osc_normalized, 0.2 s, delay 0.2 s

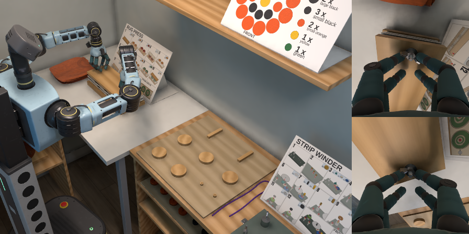R 535 -66 108, -5 -7 -100, 85 -52 -1, 17, tips 18 -17 131, 19 17 131, -19 17 131, -19 -17 131. L 598 231 107, 0 -8 -100, 100 -2 0, 18, tips 19 17 131, 19 -17 131, -19 -16 131, -19 16 131. Base. Camera -541 -1298 1257, 59 51 -63, 66 -75 1

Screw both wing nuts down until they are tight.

[-0.005, 0.005, -0.002, 0.009, 0.005, -0.144, 0.92, 0.000, 0.000, 0.000, 0.000, -0.006, -0.002, 0.000, 0.000, 0.000, 0.000, 0.000, 0.000, -0.010, 0.003, -0.005, -0.001, 0.001, -0.146, 0.73, 0.001, -0.006, -0.001, 0.000, 0.007, -0.001, 0.000, 0.000, 0.000, 0.000, 0.000, 0.000, 0.000, 0.000, 0.000]
